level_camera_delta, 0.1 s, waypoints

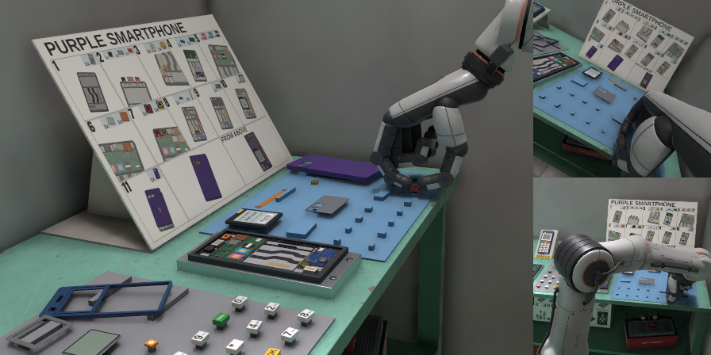R 210 326 928, -10 98 -16, -89 -1 45, 0, tips 24 51 155, 26 80 157, 9 62 96, -14 58 86, -31 57 77. Base. Camera 1098, -2 30 95, 100 5 0

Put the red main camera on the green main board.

R493479497t500503499i500498499m500500500r500501499l501500500 B500500500
